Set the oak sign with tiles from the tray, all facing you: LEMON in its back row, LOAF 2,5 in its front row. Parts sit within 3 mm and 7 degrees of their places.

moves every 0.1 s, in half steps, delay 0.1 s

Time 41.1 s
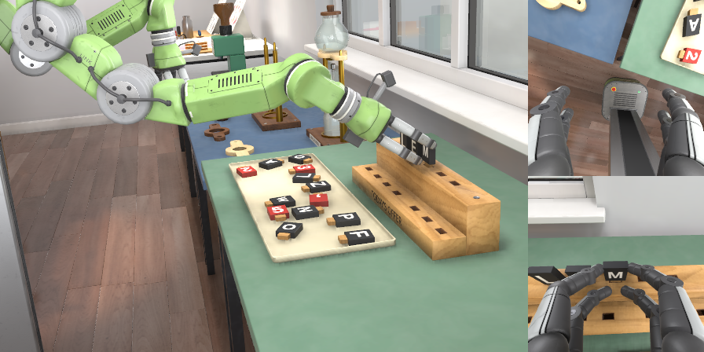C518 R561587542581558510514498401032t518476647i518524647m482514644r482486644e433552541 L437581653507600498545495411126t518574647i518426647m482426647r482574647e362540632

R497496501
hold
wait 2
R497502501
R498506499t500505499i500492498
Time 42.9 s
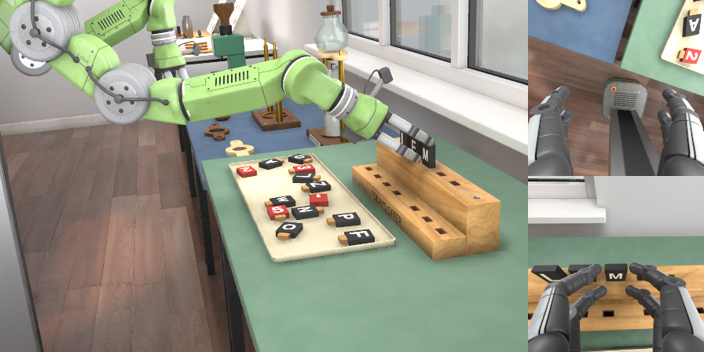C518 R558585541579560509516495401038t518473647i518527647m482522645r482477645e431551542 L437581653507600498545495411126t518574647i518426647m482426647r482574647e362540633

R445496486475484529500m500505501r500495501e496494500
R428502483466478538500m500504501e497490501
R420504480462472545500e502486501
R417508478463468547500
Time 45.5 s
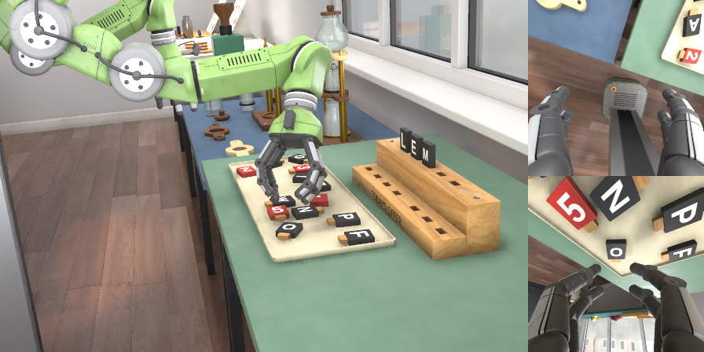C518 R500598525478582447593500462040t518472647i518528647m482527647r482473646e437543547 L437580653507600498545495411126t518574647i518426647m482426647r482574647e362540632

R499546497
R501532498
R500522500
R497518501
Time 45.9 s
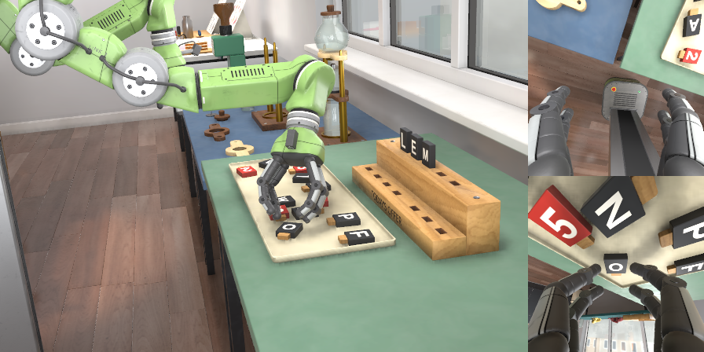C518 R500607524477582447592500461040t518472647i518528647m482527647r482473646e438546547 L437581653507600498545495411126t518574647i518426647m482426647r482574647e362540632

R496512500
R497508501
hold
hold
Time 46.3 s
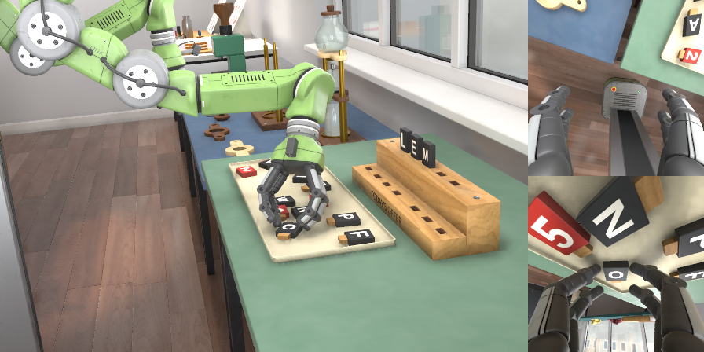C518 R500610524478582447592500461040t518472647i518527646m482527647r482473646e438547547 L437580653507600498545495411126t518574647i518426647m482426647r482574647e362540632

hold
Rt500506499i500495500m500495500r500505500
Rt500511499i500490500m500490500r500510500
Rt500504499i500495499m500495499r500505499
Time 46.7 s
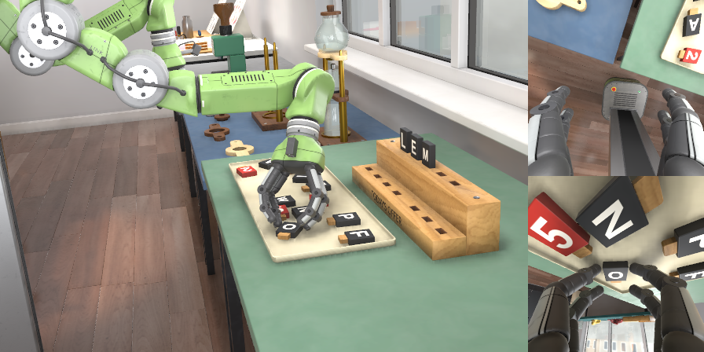C518 R500610524478582447592500461036t518474647i518526646m482526647r482475646e438547547 L437581653507600498545495411126t518574647i518426647m482426647r482574647e362540632

Rt500507498i500488497m500490497r500510497
R496504500499500502500t500511496i500481494m500486494r500513495
Rr500513495
R496498500t500514496i500480494m500489496r500510497
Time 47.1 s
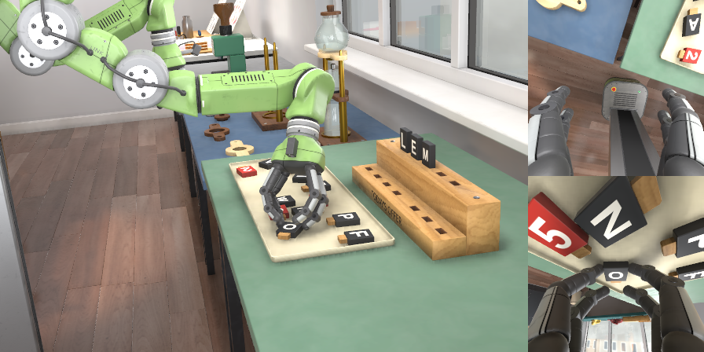C518 R500610524478582447592499461031t518477646i518524646m482513643r482487643e438547548 L437581653507600498545495411126t518574647i518426647m482426647r482574647e362540632

R496490500
R497472498t500512496i500483495m500500501r500500501
R498450499t500508498i500489497m500506503r500494503
R497454501t500507498i500491498m500508503r500492503
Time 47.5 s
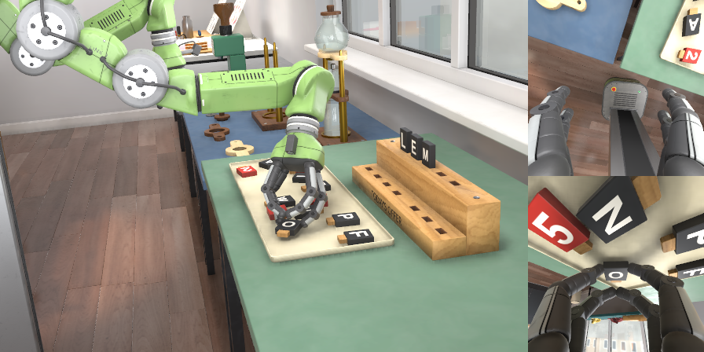C518 R500607524478582447592500461031t518477646i518524646m482507641r482493642e438546547 L437581653507600498545495411126t518574647i518426647m482426647r482574647e362540632

R497476501i500489497m500506502r500494502
Ri500490498
hold
hold
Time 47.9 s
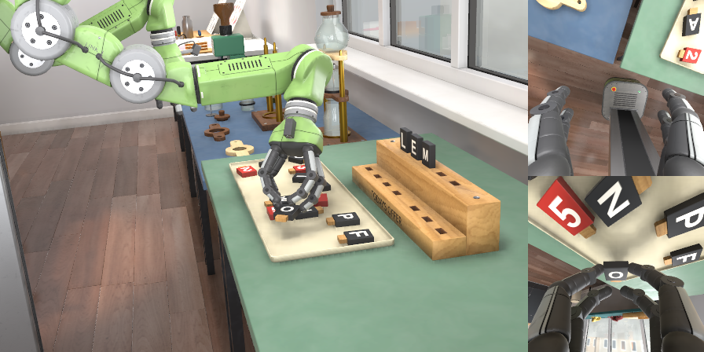C518 R499601524478582447592500461032t518477647i518524647m482514644r482486644e437544547 L437580653507600498545495411126t518574647i518426647m482426647r482574647e362540632

R517484499506508483500e496504495
R539468501515516465500e492502490
R563460502524524451500e499500487 Le500500500
R584458502530532441500i500489497r500501500
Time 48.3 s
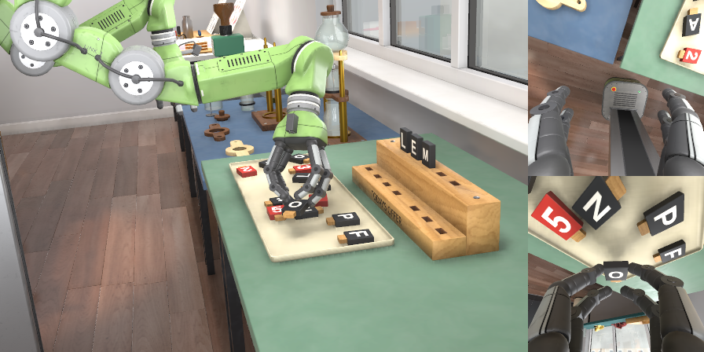C518 R506597525489589455588487453032t518477647i518524647m482514644r482486644e437544546 L437581653507600498545495411126t518574647i518426647m482426647r482574647e362540632

R594460501533536438500
R598460503534536439500t500509497i500487496m500498499r500502499
R597458505539536439500t500510497i500485495m500496499r500504498
R593458502540534440500t500511497i500483495m500494498r500505498
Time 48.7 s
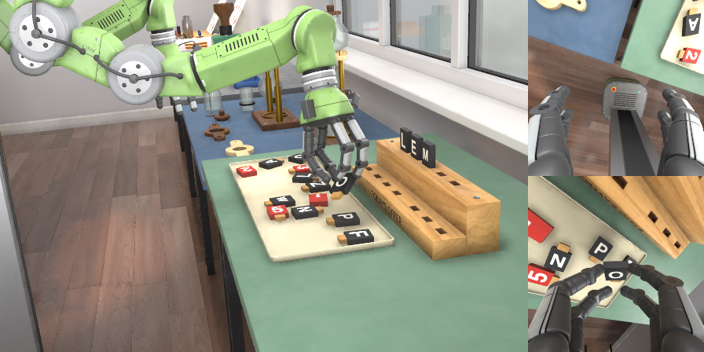C518 R525590526518595474564469430032t518477647i518524647m482514644r482487644e438544543 L437580653507600498545495411126t518574647i518426647m482426647r482574647e362540632

R591456503543532440500t500513496i500481494m500494498r500506498
R589456505545530441500t501514495i500480493m500494498r500506498
R587462505546526442500
R584470506546522442500
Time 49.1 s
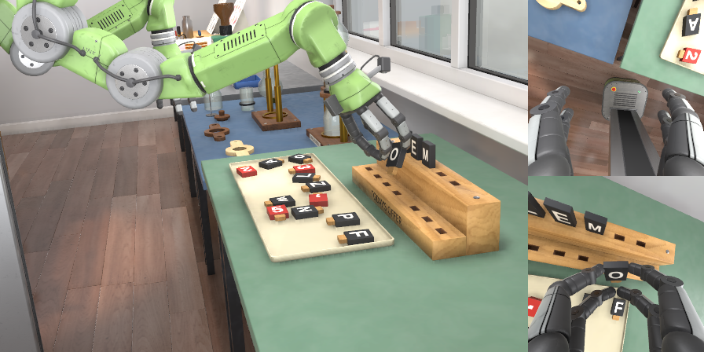C518 R547580527554584495531475408031t518477647i518524647m482507642r482492642e439545540 L437580653507600498545495411126t518574647i518426647m482426647r482574647e362540632

R563484505538514455500r500502499
R541496502527506469500
R518502502514504483500
R503502502504502493500
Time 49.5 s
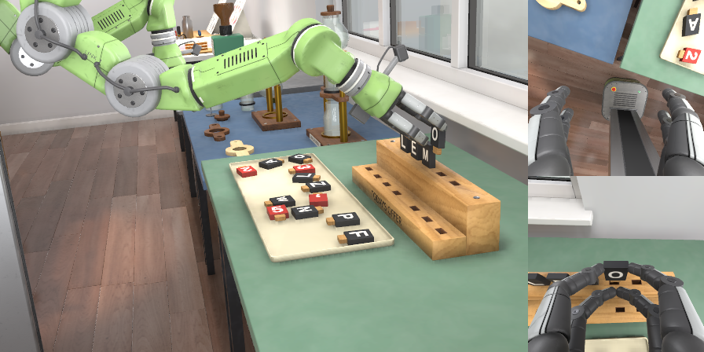C518 R562576528578562508515495401031t519477646i518524647m482507642r482493642e439548537 L437580653507600498545495411126t518574647i518426647m482426647r482574647e362540632

Rt499512496i500483494m500501500r500499500
Rt499508498i500488497m500506502r500494502
Rt500506499i501490498m500508503r500492503
hold
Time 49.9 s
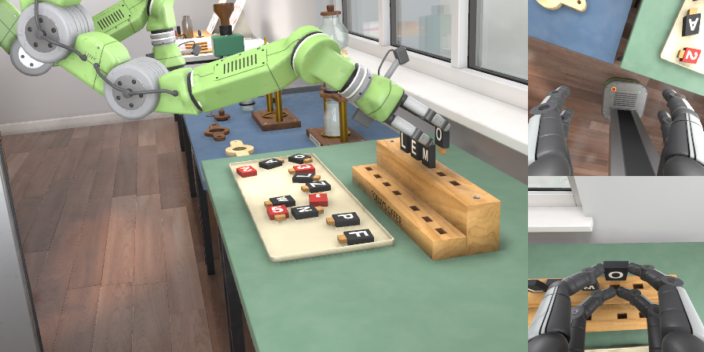C518 R563576529580560509514496401031t518477646i518524647m482508642r482492642e438549538 L437580653507600498545495411126t518574647i518426647m482426647r482574647e362540632

R497506501501498498500t500507498i501490497
R497516501502496497500i501490497m500501500r500499500
R496528500502498497500
R497536501
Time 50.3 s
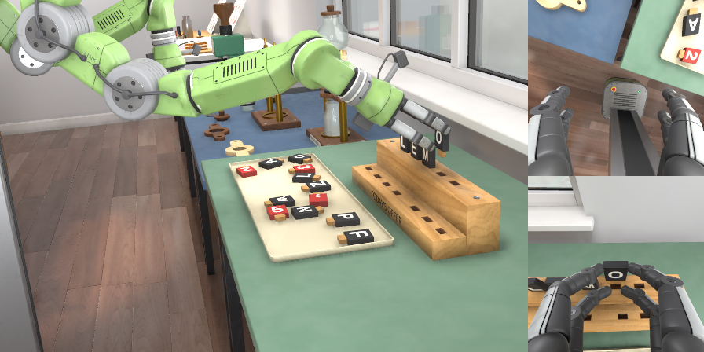C518 R563578529580559511515497401032t518476647i518524647m482514644r482485644e438550537 L437581653507600498545495411126t518574647i518426647m482426647r482574647e362540632

R497536501
R497522501
R497516501
R497510501
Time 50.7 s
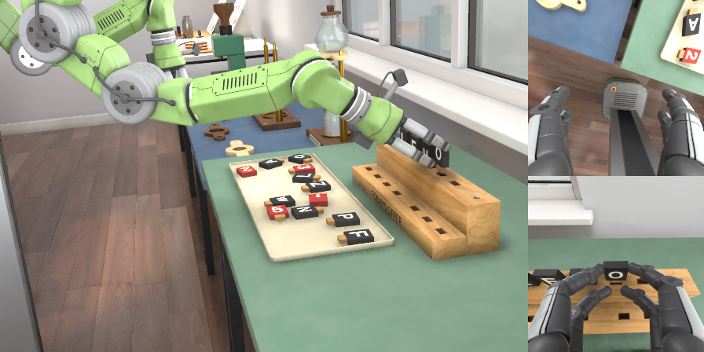C518 R563585529581558511515497401032t518477647i518524647m482514644r482486644e437551537 L437580653507600498545495411126t518574647i518426647m482426647r482574647e362540632

R497506501
hold
hold
hold
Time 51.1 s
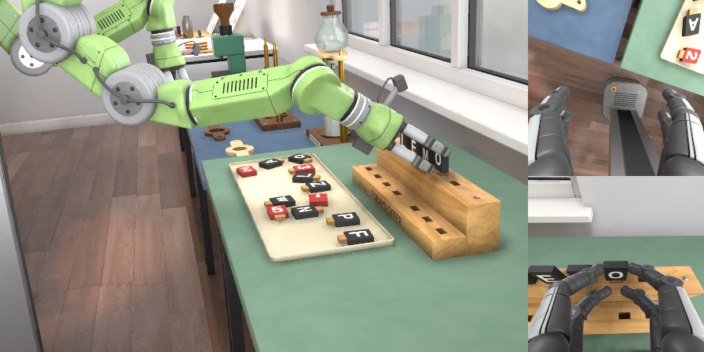C518 R563587529581558511515497401032t518477647i518524647m482514644r482486644e437551537 L437580653507600498545495411126t518574647i518426647m482426647r482574647e362540632

hold
hold
R497496501
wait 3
R499502502
R499506502t500505498i501493498
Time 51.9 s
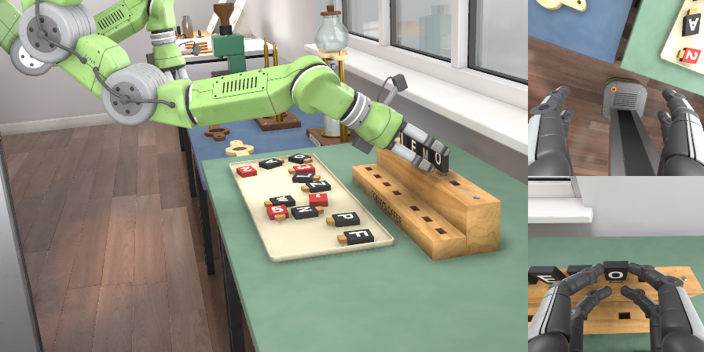C518 R563587529581558511515497401032t518477647i518524647m482514644r482486644e437551537 L437580653507600498545495411126t518574647i518426647m482426647r482574647e362540632

R497504501t500502499i500497499
Rt500499500i500501500
Rt500499500i500501500m500502500r500498500
Rt500498500i500502500m500503500r500497500
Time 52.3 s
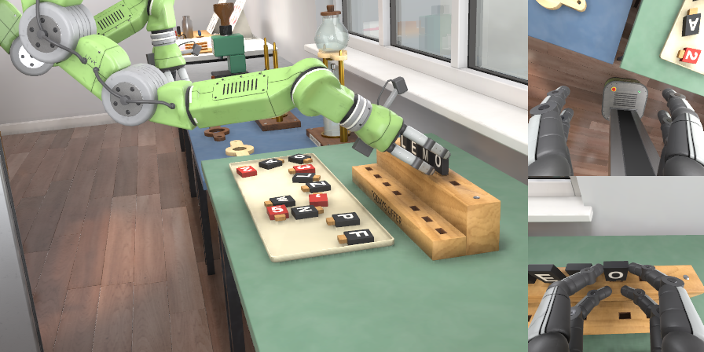C518 R563588529581558511515497401034t518475647i518525647m482514644r482486644e437552537 L437580653507600498545495411126t518574647i518426647m482426647r482574647e362540632

Rt500497500i500502500m500504500r500496500
Rt500497500i500503500
Ri500501500
Rm500501500r500499500
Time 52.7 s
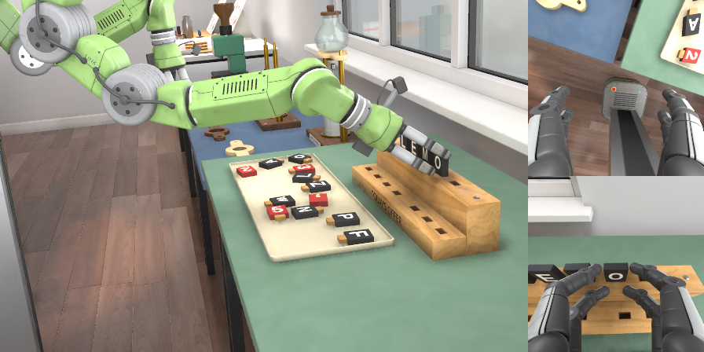C518 R563588529581558511515497401039t518472647i518528647m482518644r482482644e437552537 L437580653507600498545495411126t518574647i518426647m482426647r482574647e362540632

R493488500i500499500
R487480499498498499500
R481482500487488501500t500501500m500504501r500496501
R477490502473476504500m500506502r500494502
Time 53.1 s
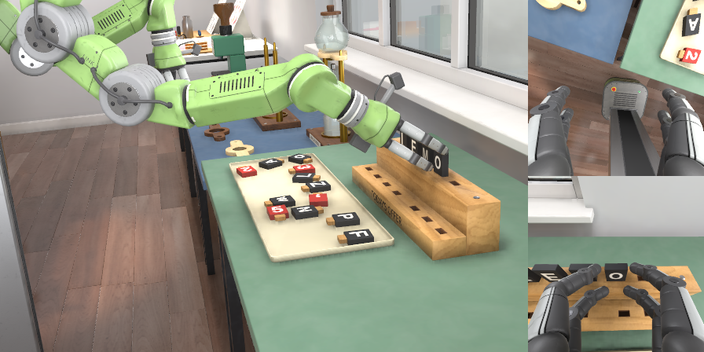C518 R561586529580558511517496402040t518472647i518527647m482518644r482481644e436552538 L437581653507600498545495411126t518574647i518426647m482426647r482574647e362540632

R470496507461464506500m500507502r500494502
R461502509451454507500t500499500i500501500m500506502r500494502
R459504509449448506500t500499500m500505501r500496501
R456508510449444506500
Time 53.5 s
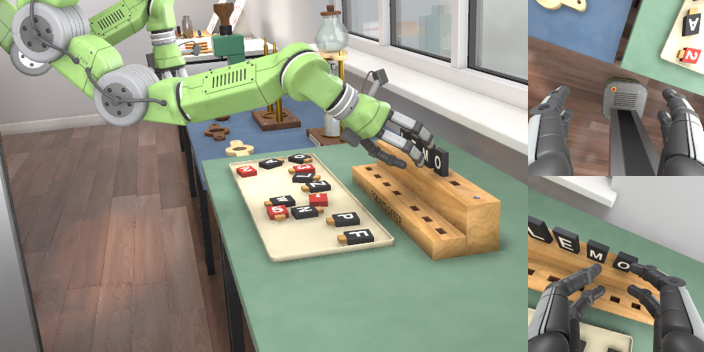C518 R554586530574566514545467417039t518472647i518527647m482526646r482475646e433552538 L437581653507600498545495411126t518574647i518426647m482426647r482574647e362540632

R455508511450442504500r500498500
R456510513453442503500
R456510513453442503500
R454510513454440502500
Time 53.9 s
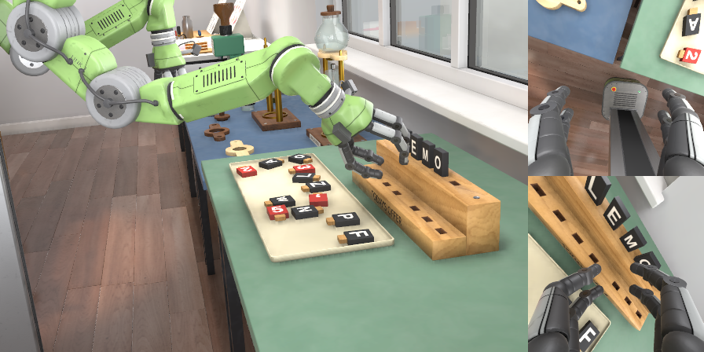C518 R543589533563575518576444467040t518472647i518528647m482528647r482472647e429553539 L437581653507600498545495411126t518574647i518426647m482426647r482574647e362540632

R454508513455438500500
R454508513455438500500
R451506514458438499500
R451506514458436499500
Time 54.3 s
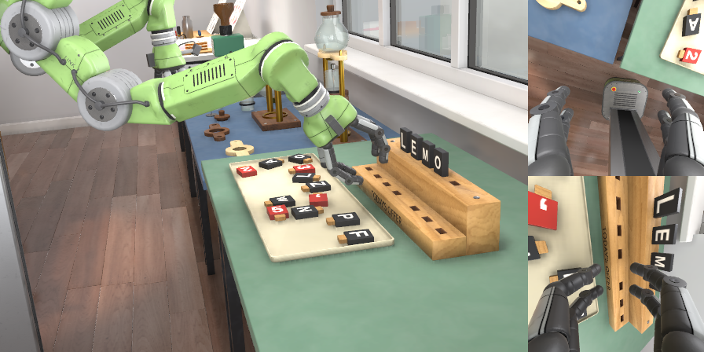C518 R534591536556581520579441518040t518472647i518528647m482528647r482472647e426553540 L437581653507600498545495411126t518574647i518426647m482426647r482574647e362540632

R452506512458436499500
R451506514459436498500
R451504514459436498500
R451506514459436498500
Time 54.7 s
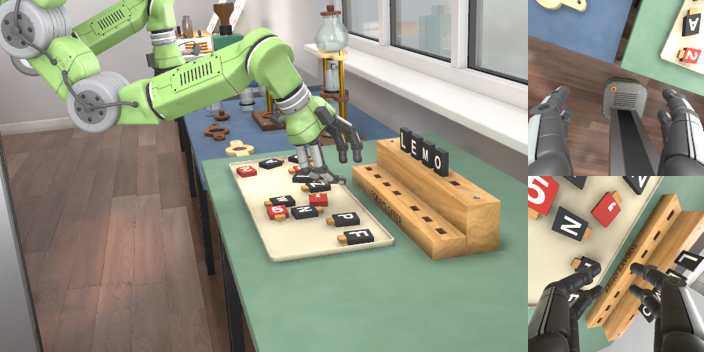C518 R522592539547587517551457574040t518472647i518528647m482528647r482472647e418555542 L437581653507600498545495411126t518574647i518426647m482426647r482574647e362540632

R454506513461436499500
R453508515460436500500
R455512514461436501500
R459516512464438501500
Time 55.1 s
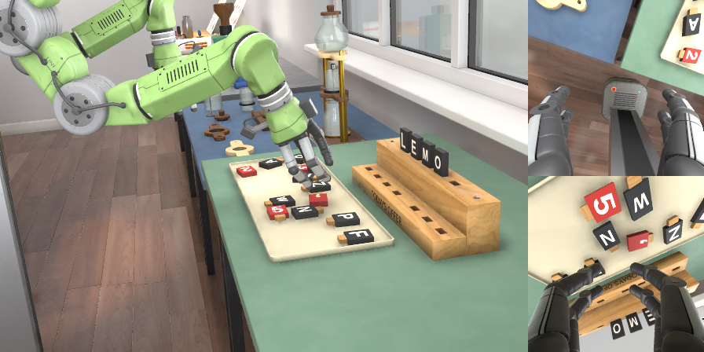C518 R513594541541590512513481597040t518472647i518528647m482528647r482472647e414555543 L437580653507600498545495411126t518574647i518426647m482426647r482574647e362540632

R471514508473452502500
R482512505482468503500
R491508504490484501500
hold
